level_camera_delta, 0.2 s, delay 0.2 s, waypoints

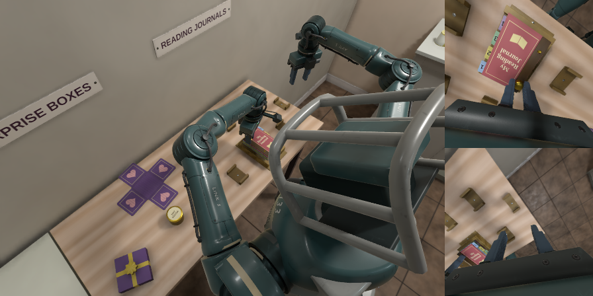R 295 644 779, 2 100 1, 92 -2 40, 51. L 95 746 564, 1 100 0, -44 1 -90, 17. Base. Camera 822, -1 82 57, 100 1 0

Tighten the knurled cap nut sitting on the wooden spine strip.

R500500500 L500500500501605500492 B500500500
